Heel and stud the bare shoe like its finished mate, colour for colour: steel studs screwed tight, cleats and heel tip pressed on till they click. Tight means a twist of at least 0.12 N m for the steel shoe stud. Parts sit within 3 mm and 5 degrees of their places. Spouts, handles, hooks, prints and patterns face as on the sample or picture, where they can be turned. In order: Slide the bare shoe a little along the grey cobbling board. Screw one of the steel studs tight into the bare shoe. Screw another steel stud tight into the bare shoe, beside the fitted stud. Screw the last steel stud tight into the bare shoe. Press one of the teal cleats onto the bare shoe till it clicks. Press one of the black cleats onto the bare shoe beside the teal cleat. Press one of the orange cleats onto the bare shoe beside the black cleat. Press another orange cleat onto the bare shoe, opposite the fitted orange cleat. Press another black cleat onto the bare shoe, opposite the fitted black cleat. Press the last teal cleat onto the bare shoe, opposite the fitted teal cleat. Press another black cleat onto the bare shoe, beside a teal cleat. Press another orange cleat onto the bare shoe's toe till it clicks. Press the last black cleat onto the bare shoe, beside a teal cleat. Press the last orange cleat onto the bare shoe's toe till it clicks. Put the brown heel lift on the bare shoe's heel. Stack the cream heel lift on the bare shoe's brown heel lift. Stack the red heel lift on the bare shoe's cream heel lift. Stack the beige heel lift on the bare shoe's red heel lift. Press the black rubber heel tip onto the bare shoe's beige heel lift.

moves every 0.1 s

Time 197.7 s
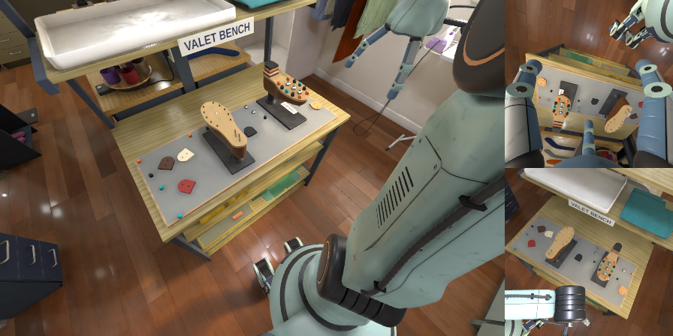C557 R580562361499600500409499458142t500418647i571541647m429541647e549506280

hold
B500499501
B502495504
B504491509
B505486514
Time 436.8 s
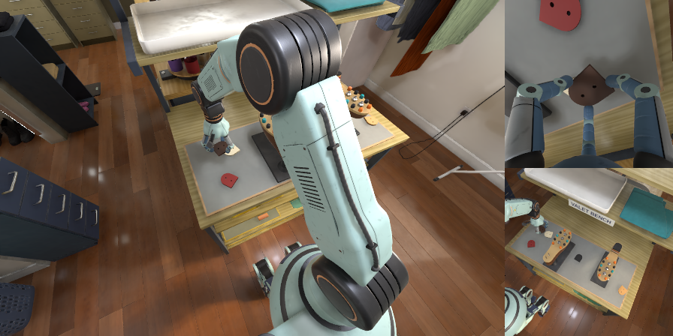C557 R471640368499600500423499564058t500464647i532519646m467519646e513529309

R547461486500536499500
R548461486499536499500
R549461486499536500500
R549462486499536500500
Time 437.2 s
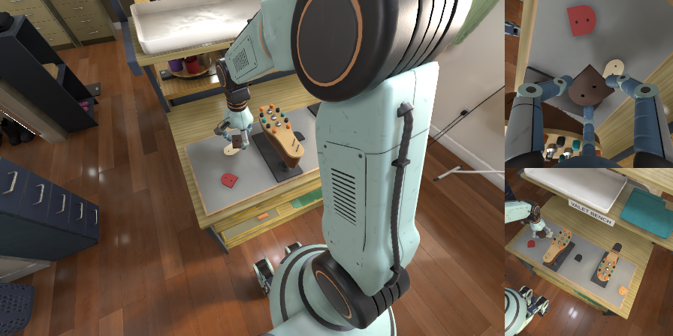C557 R491623362499600500467499595058t500464647i532519646m467519646e528515296

R550463486499536499500
R551464486500536499500
R551468486500535499500
R552474485499536499500
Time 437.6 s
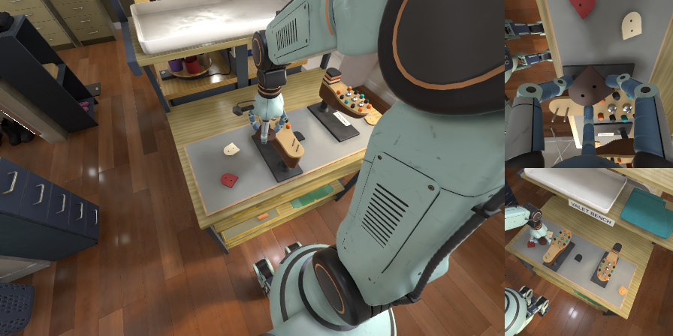C557 R514608355499600501522500598058t500464647i532519646m467519646e539507281

R550481485499535499500
R544491487500535500500
R535500489500533500500
R523506493499525499500
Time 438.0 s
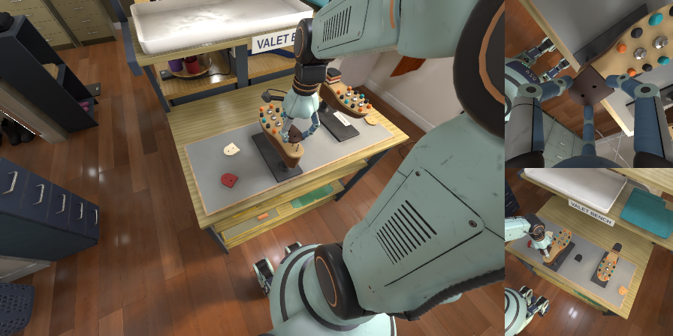C557 R533603350499600500568500574058t500464647i532519646m467519646e543504271

R511508497499516499500
R504506500500508499500
R501502500
hold
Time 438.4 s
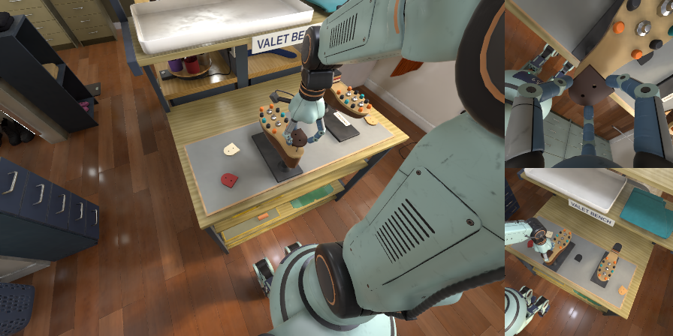C557 R536606349500600500578500562058t500464647i532519646m467519646e543504271

hold
hold
Ri493496499m508497498
hold
hold
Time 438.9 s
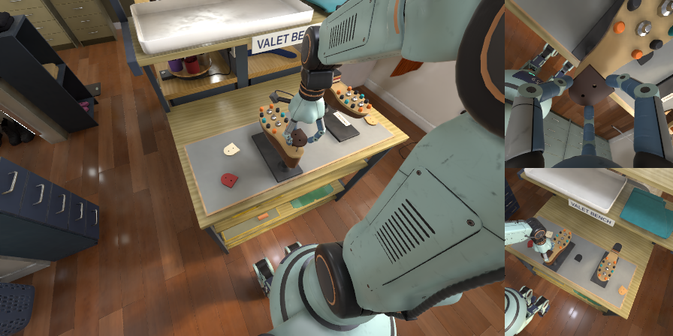C557 R536606349500600500578500562058t500464647i532519646m467519646e543504271

R501505501499500501500
R501510502498499501500
R501509502
R500506501
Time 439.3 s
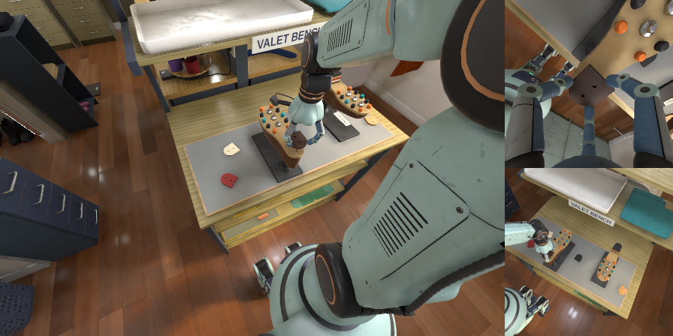C557 R536609349499600498578502563058t500464647i532518647m467520646e542505274

R500506499
R500509500
R500511500
R500513500
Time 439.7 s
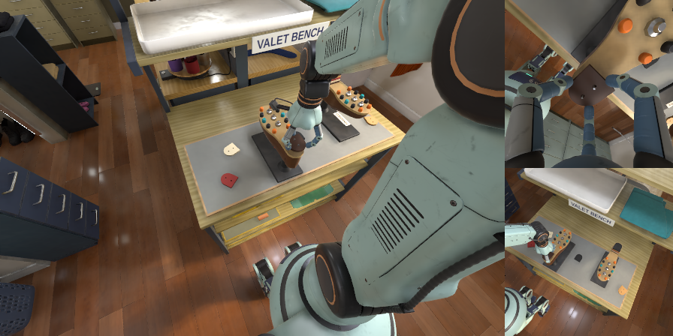C557 R536613349499600498578502563058t500464647i532518647m467520646e542505276

R500512500
R500511500
R500508500
R500506500
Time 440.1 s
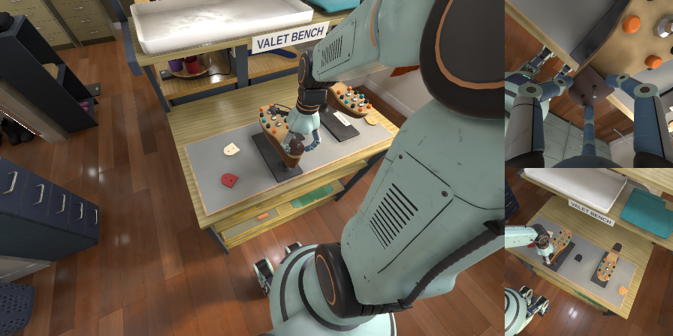C557 R536617349499600498578502563058t500464647i532518647m467520646e542506278

Rt500506498i492497498m507495499
hold
R500500500
hold
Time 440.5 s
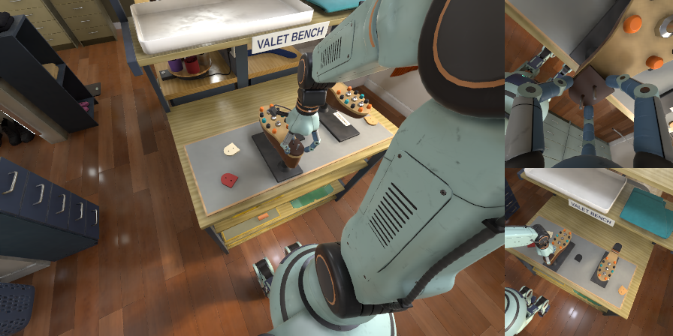C557 R536618349499600498578502563058t500465646i532519646m466519647e542506279

Rt500504499i495497499m506497499
Rt500501500i498499500m502499500
Rt500499500i501501500m499501500
Rt500497500i503502500m497502500
Rt500495500i504503500m496503500
Rt500495500m497502500
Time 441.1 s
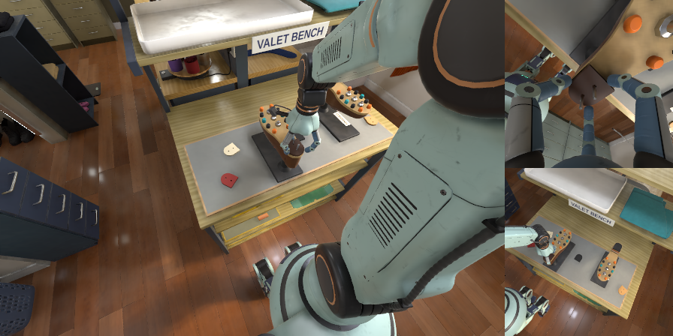C557 R536618349499600498578502563065t500461646i534521647m464521647e542506279

Ri503501500m499501500
Rt500498500
hold
R500499500
R500498500
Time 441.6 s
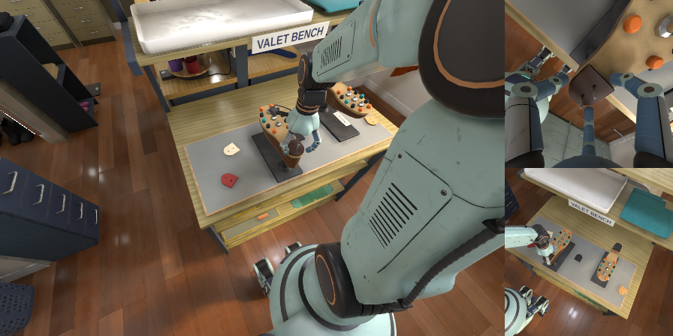C557 R536618349499600498578502563070t500458646i537522647m462522647e542506279

R500496500
R500494500
hold
hold
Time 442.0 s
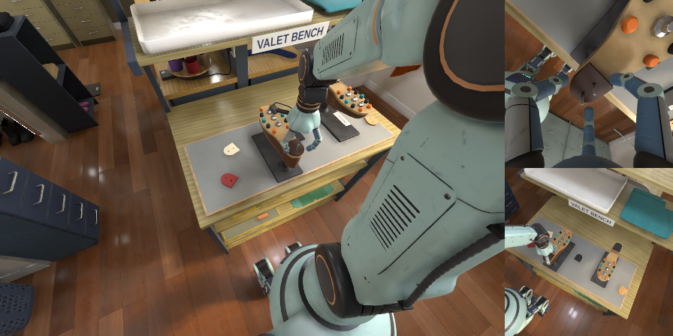C557 R536616349499600498578502563070t500458646i537522647m462522647e542506278

hold
R498490501500496500500t500503500i495497499m505497499
R493479503500492500500t500512498i484491496m516491496
R481472508500488500500t500506499i492495498m508495498
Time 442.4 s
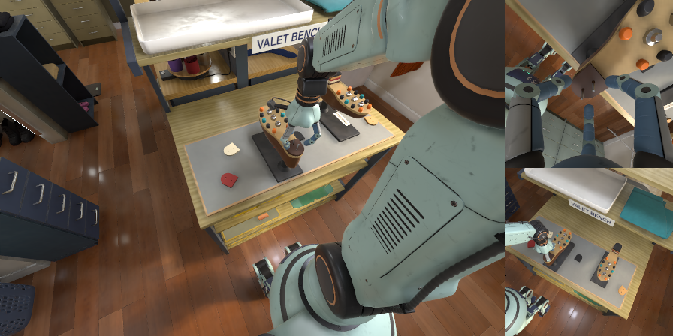C557 R534610350499600498572502569051t500465645i528517645m471517645e542505276

R467474512500484500500t500498501i504502501m497502501
R455488515500482501500
R448507516500482501500
R447522516500482500500t500498500
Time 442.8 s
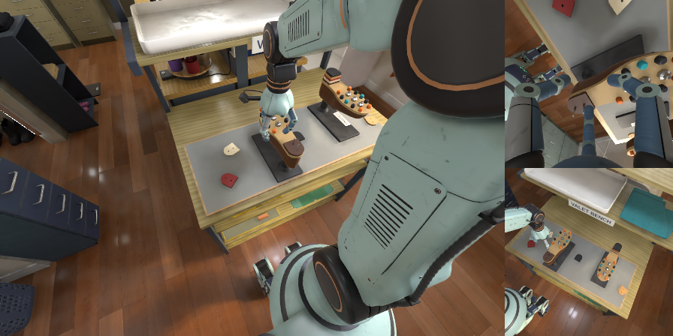C557 R514607357500600498551502586064t500460647i535520646m466520647e539507281

R450532515501482501500
R454538515501482501500
R457542516501482501500
R461544519500482501500
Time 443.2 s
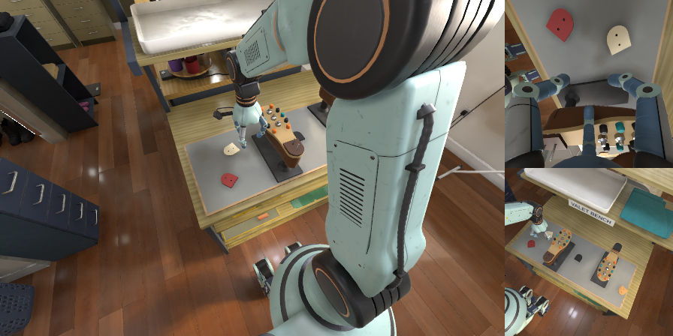C557 R494624363500600499526501597065t500459647i535520647m465520647e529515296

R465546521500482501500
R468548523501482501500
R471548523501482501500
R477543521501482501500
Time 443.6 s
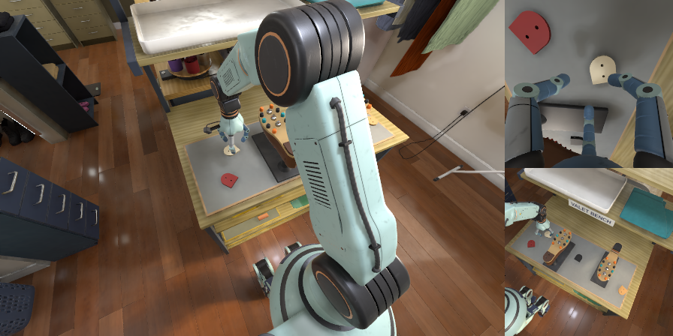C557 R481642372500600498502502600065t500459647i535521647m465520647e517529312

R483536517501483501500
R490527510501487500500
R495518505501492500500
R498508502501496501500
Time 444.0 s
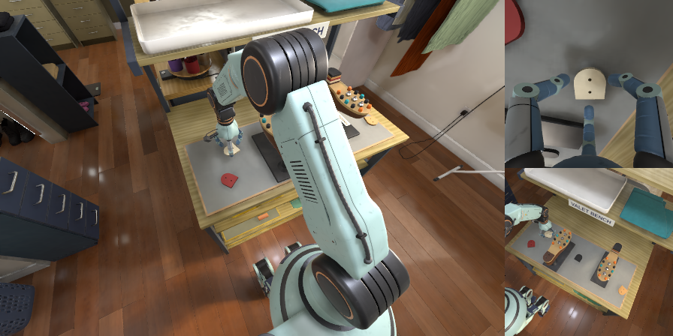C557 R476654377500600499481501598065t500459647i535521647m465520647e512538319

R500503501
hold
hold
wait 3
R500503501
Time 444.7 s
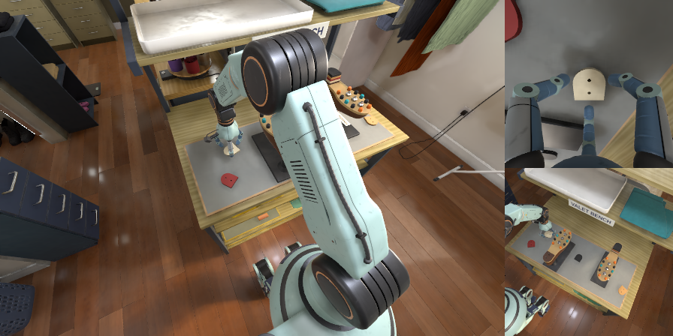C557 R476655377500600500481500598065t500459647i535521647m465520647e512539319

R500507501
R500509501
R500509500
R500506500
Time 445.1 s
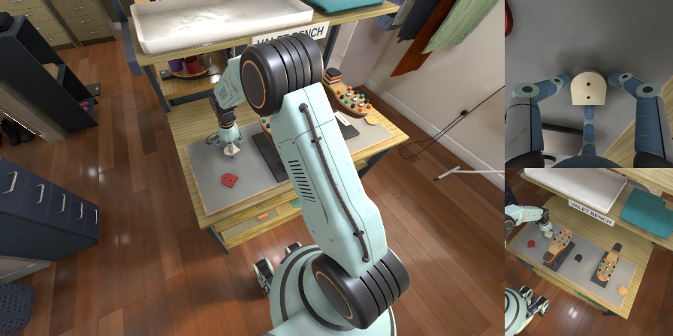C557 R476658377500600500481500598065t500459647i535520646m465520647e511540320

hold
hold
Rt500505500i496498500m504497500
hold
Rt500505500i496498500
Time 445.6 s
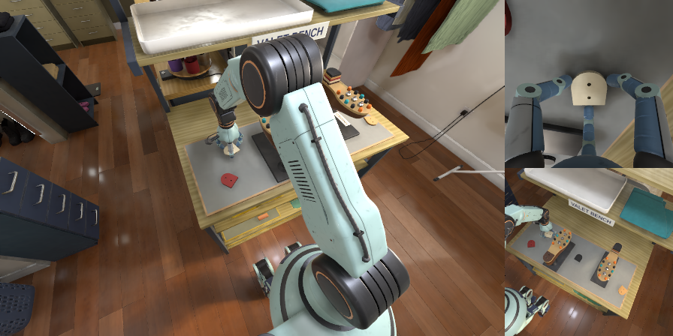C557 R476658378500600500481500598060t500463647i533519647m466520647e511541320

R500501499t500505500i496498500m505498500
Rt500505500i496498500m505498500
Rt500501500i499499500m502499500
Rt500504498i494496498m506496498
Rt500506498i492495498m509495498
Rm508495498
Rt500505499
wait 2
R501494499500497500500
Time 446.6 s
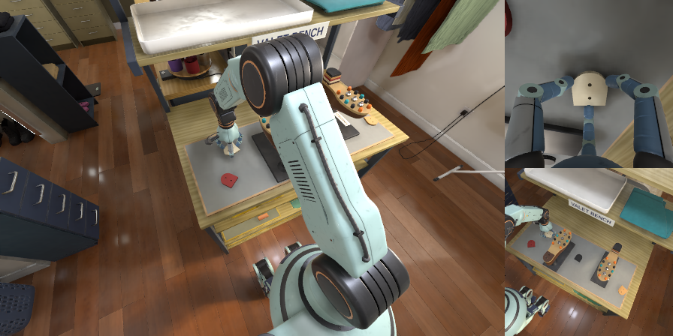C557 R476658377500600500480500598056t500466646i532519646m468519647e511540320

R503486498500492500500
R508477494500487500500
R513471490500483500500
R520465485500481499500
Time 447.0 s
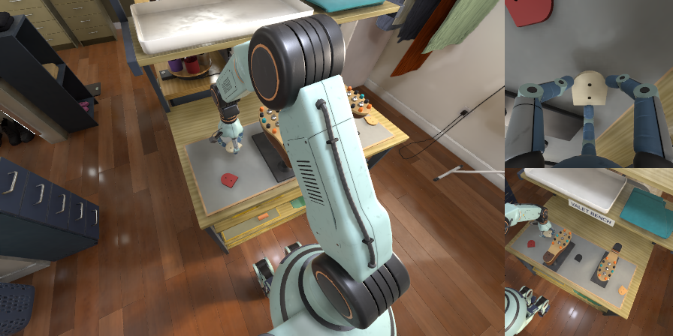C557 R480647374500600500460499592056t500465647i531519646m468518647e515533316

R526461480499481499500
R530460477499482500500
R532460477499482500500
R533460477500481499500
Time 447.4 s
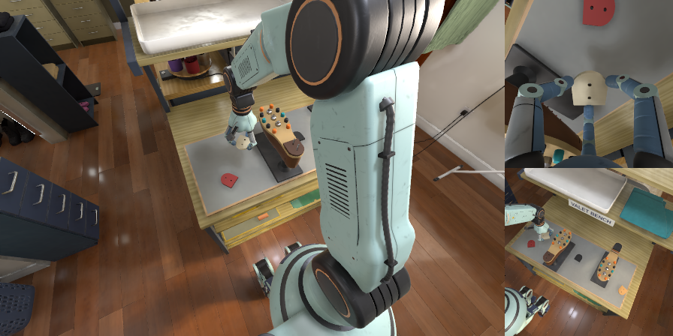C557 R493630364499600500436499577056t500465647i531519646m468518647e525519303

R533461478500481499500
R535462478499481499500
R537463479499481499500
R540465481499481499500
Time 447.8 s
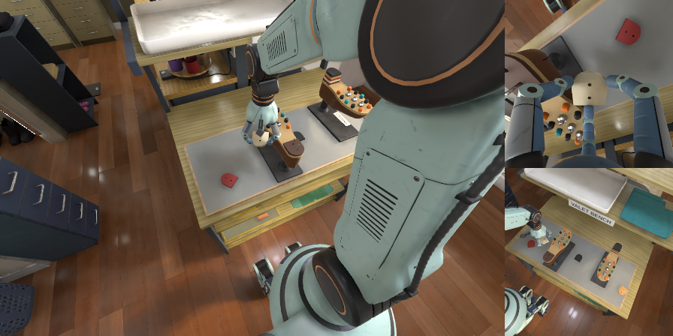C557 R509613355499600501416499555056t500465647i531519646m468518647e536509286

R542468484499482499500
R545474487499482499500
R545481490499481499500
R540491493499481499500
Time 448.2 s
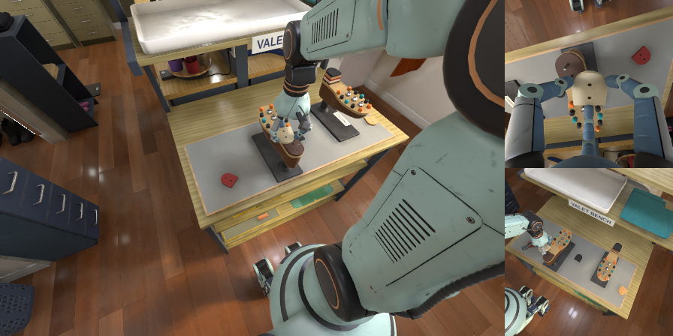C557 R528603350499600500404499529056t500465647i531519646m468518647e542505273

R532500496500483499500
R521506498500487499500i494495498m507497498
R510508499500491499500
R504506500
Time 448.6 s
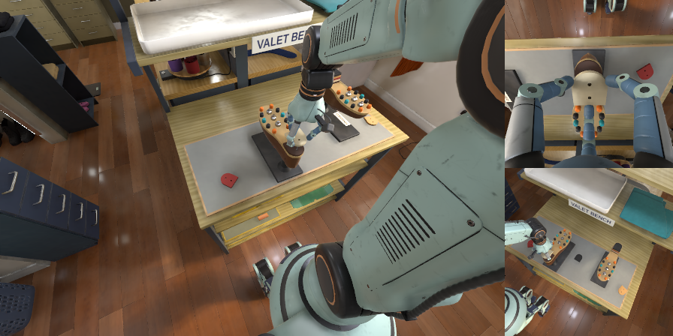C557 R536606349500600500401500511056t500465647i532518646m468519646e543504271

R501502500
hold
hold
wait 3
R501504500
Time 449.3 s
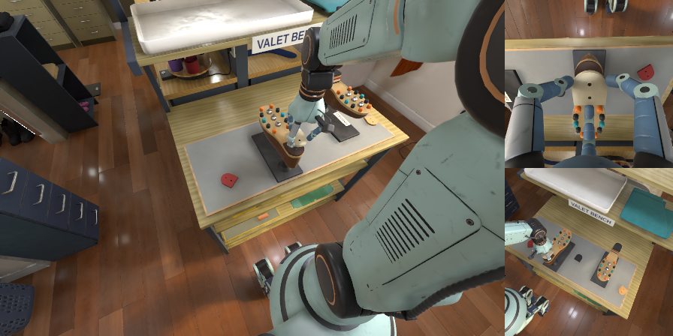C557 R536606349500600500401500512056t500465647i532518646m469519646e543504271

R501508500499501501500
R501508500i492496498m506495498
R501506500500501501500
R500507500
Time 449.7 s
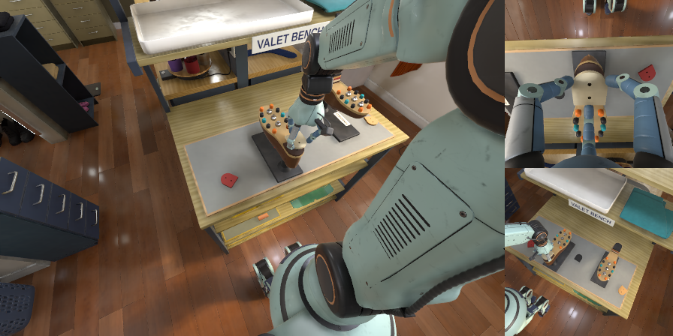C557 R536609349499600499401499513056t500465647i532518646m468518646e543505273

R500510500
R500512500
R500512500
R500510500
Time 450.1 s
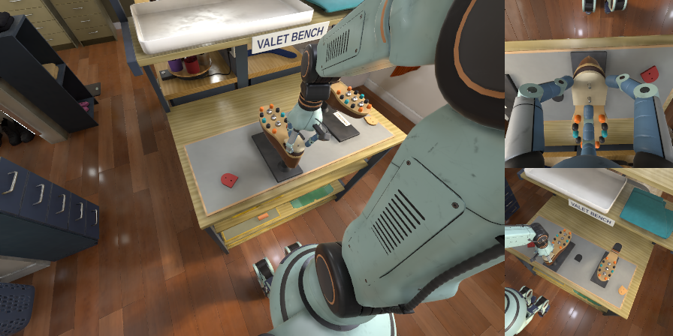C557 R536614349499600499401499513056t500465647i532518646m468518646e542505276

R500507500
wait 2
R500500500
hold
Ri493495498m506497499
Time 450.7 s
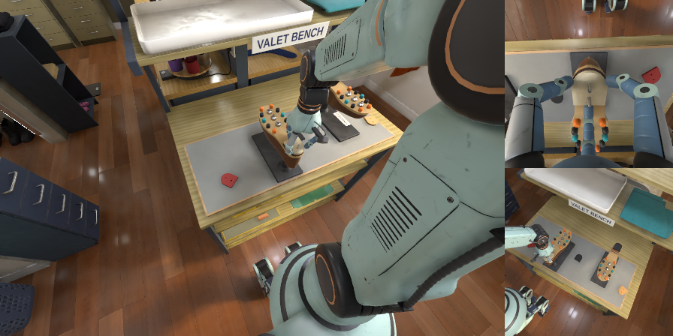C557 R536616349499600499401499513056t500465647i532518646m468518646e542506277

hold
Rt500504499i495497499m505498499
Rt500501500i499499500m501499500
Rt500499500i501501500m499500500
Rt500497500i503502500m497501500
Rt500495500i504502500m496502500
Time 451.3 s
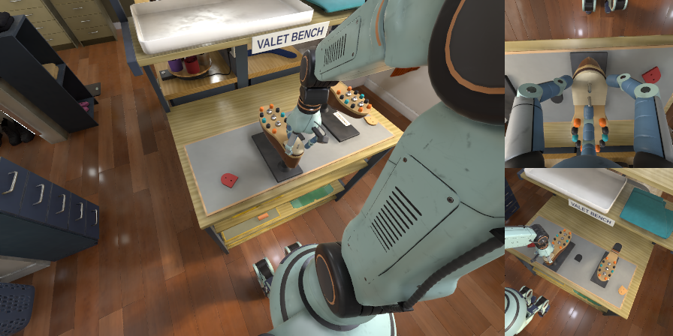C557 R536616349499600499401499513059t500463647i533519647m466519647e542506277

Rt500495500
Ri501501500m499501500
hold
R500499500
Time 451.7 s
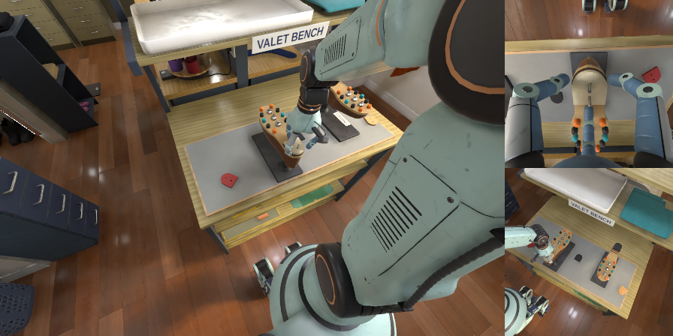C557 R536616349499600499401499513066t500459647i536521647m464520647e542506277

hold
R500498500
R500496500
R500495500
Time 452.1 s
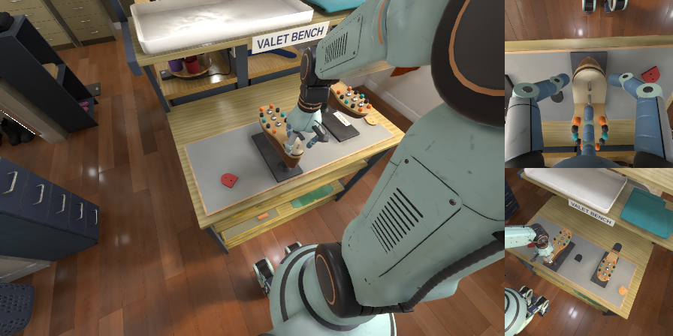C557 R536614349499600500401499513066t500459647i536521647m464520647e542505276

R500496500
hold
hold
R500499499500501500500t500502500i499499500m501500500
